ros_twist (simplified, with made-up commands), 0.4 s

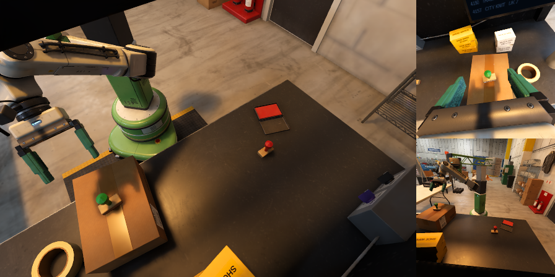R 675 342 293, 52 53 -67, 71 -71 0, 94. Camera 810 688 713, -52 -11 -85, -18 98 -2

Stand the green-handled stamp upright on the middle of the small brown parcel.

finished: true
